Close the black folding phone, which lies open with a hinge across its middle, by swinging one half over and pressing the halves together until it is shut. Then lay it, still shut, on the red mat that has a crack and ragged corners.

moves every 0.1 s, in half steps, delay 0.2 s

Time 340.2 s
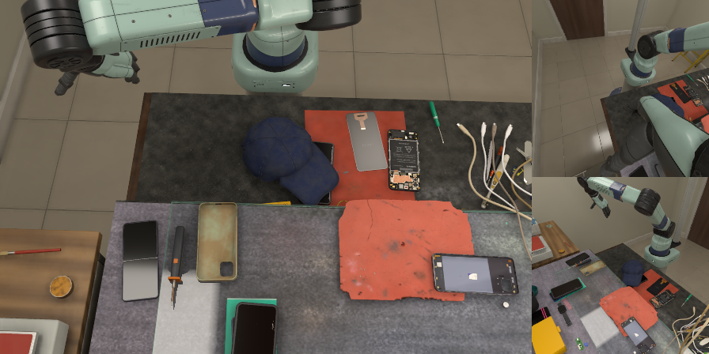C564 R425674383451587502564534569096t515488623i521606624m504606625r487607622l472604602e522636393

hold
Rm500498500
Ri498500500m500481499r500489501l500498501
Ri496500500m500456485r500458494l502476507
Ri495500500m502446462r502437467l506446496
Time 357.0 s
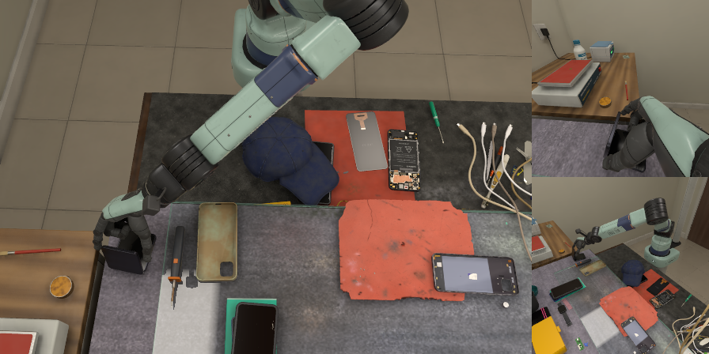C564 R432729323486579441403500524058t515497624i515596626m506544574r490540566l479539559e538643393

Rt500502500i500498500m501500500r499500500l501500500
Rt500506500i500495500m500500498r500500499l500500499
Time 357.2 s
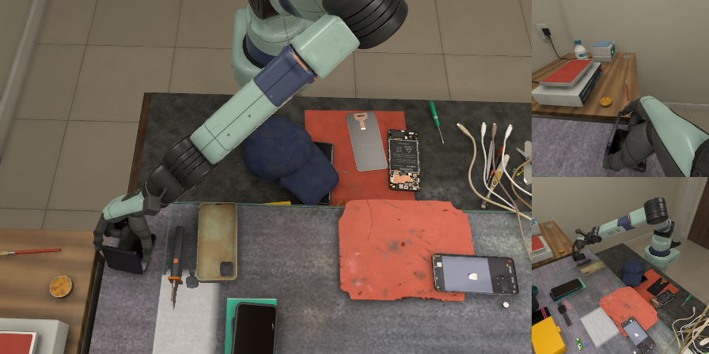C564 R432728322487579441402500522055t515499625i515595626m506544574r490540566l479539559e537642393

Rt501510500i501490500m500500497r500500497l501500498
Rt500496499i500503499m500500501r500500501l500500501
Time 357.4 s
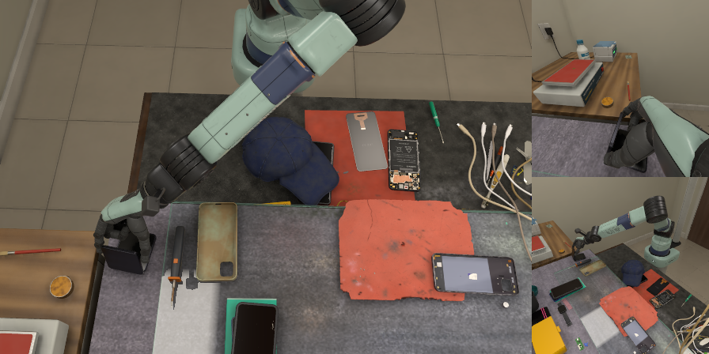C564 R432728322488580441402500521049t515503625i515590626m506544573r490540565l479539558e536641393

Ri500506499
Rt500502500i500498500m500500502
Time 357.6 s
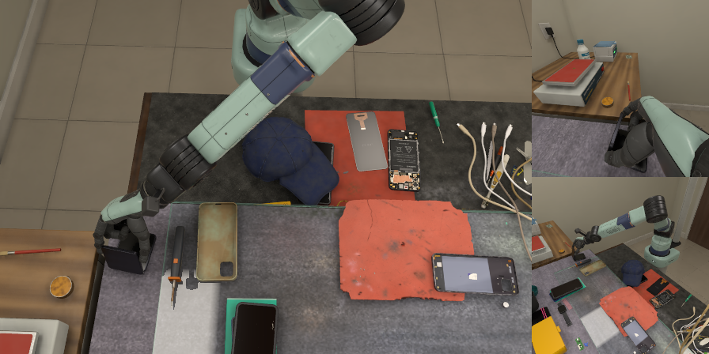C564 R432728322488580441402500521046t515506625i515589626m506544571r490540563l479539557e536641393

Rt500511500i500489500m500500498r500501498l500501498
Rt501516500i501484500m500500497r500500497l501500497
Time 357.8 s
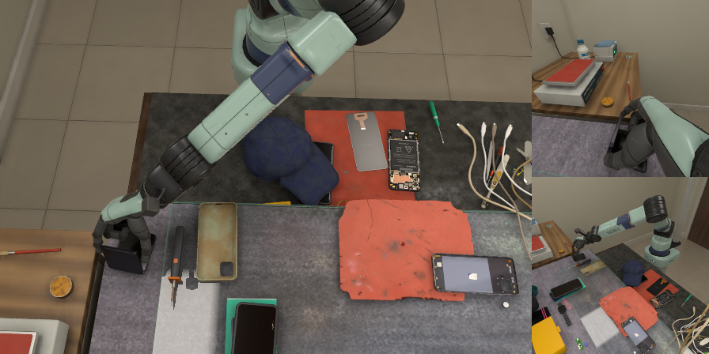C564 R432728322488580441402500521052t515501624i515593625m506544574r490540566l479539559e536641393

Rt500499500i500501500m500500501r500500501l500500501
Rt500505500i500495500m500500501r500500501l500500501
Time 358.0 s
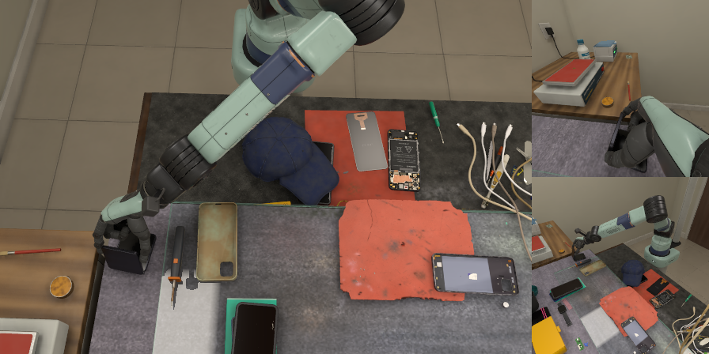C564 R432728322488580441402500521045t515506625i515589626m506544572r490540564l478540558e536641393

Rt500511500i500489500m500500498r500501498l500501498
Rt501514500i501486500r500500497
Rm500500497r500500497
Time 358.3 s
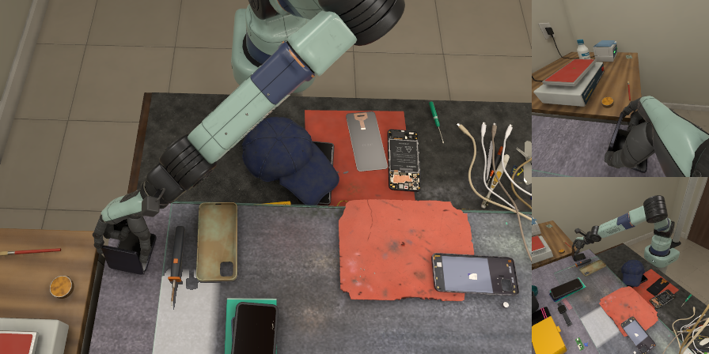C564 R432728322488580441402500521046t515506625i515589626m506544573r490540565l478539559e536641393

R500502503t501515499i501485499m500500497r500500497l501501498
Rm500500497l501501498
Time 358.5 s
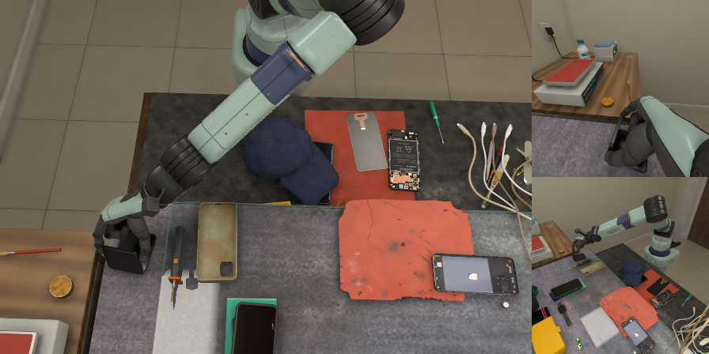C564 R432728322488580441402500521045t515506625i515588626m506544570r490540562l478540556e536641393

R502506509m500500497r500500497l500501498
R504508515503500500500
R506512524i501486500m500500497r500501497l500500498
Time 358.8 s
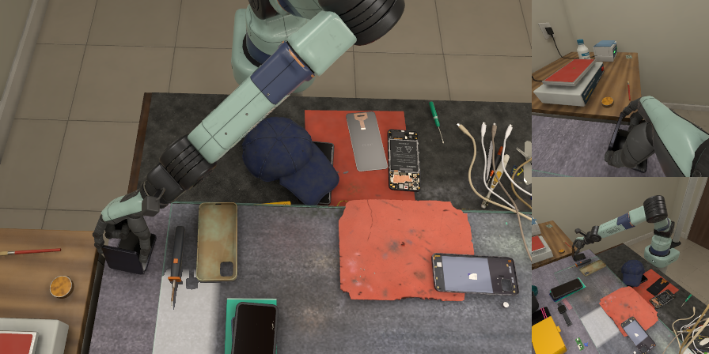C564 R432728322488580441402500521045t515506625i515588625m506544568r490541560l479541554e536641393

R508516529
R507522535502500499500
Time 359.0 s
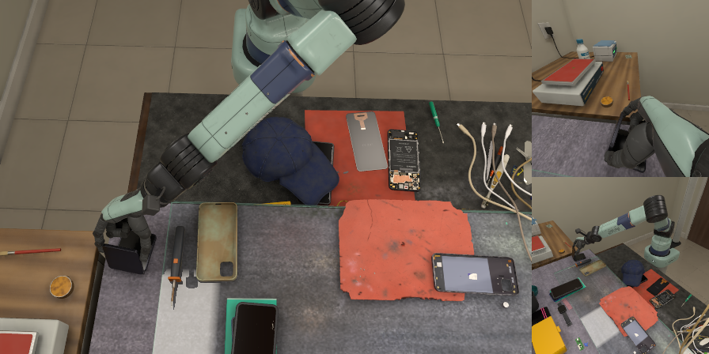C564 R432729323488580441402500521045t516506624i515588625m506544566r490541559l478541553e536640394

R507526535504500499500t499514500i500485500m500501498r500501499l500501499
R506532534
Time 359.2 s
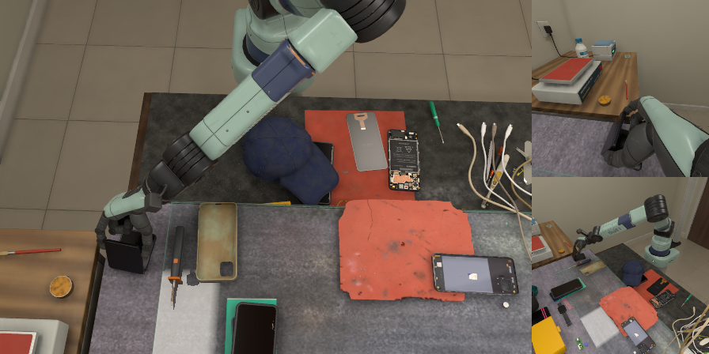C564 R433729325488580442402500520045t516506624i516588625m506544564r490541557l478541552e536640394

R506534528
R506538524
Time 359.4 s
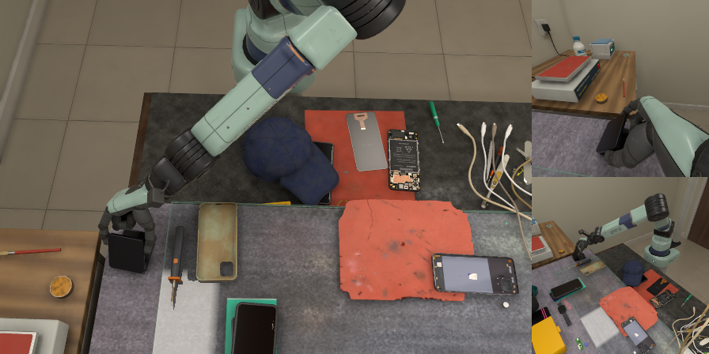C564 R433731328488581442402500520045t516506624i516588625m506544564r490542557l478541552e536639395

R505536519502500499500
R504534515
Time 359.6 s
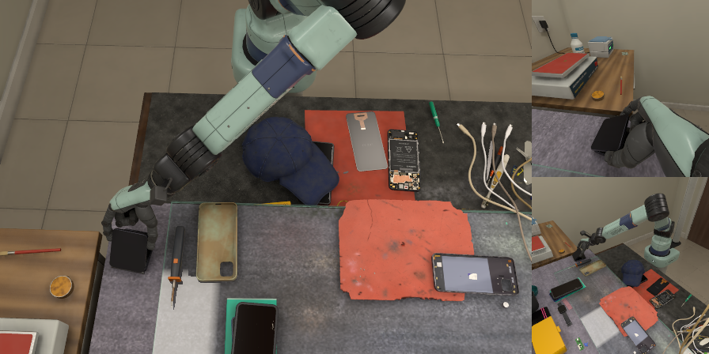C564 R434734330488581443402500520045t515506625i515588625m506545563r490542556l478542551e536639395

R503528510
R502522506
